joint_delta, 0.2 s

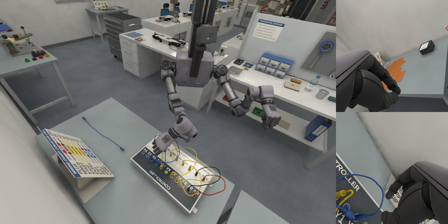R joints 60 -17 50 -56 -90 30, 691 -236 178, -14 -42 -90, 81 -57 14, 12, tips 15 28 124, 22 65 125, 5 44 74, -11 40 66, -27 37 59. L joints 44 27 118 26 -97 13, 590 371 313, 42 0 -91, -91 0 -42, 0, tips 12 -42 123, 21 -50 125, 5 -43 68, -11 -41 61, -27 -39 55. Torso joints 338. Base. Camera 1168 -213 936, -73 3 -68, -2 100 6

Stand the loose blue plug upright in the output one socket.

R458504473490545547501t500499500i500500500m500500499r500500500l500501500 L500500500500501500500t501497499i500501500m500500500r500500500l500500500 B500500500
